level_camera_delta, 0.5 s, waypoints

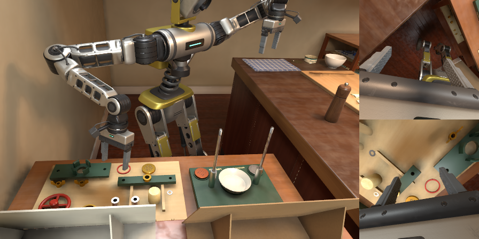R -195 588 638, -10 97 -20, -88 1 47, 81. L 405 292 1079, 0 100 0, -69 0 -72, 110. Base. Camera 703, 3 54 84, 100 -5 0

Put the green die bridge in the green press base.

R357536544521521486500 L500500500 B500500500
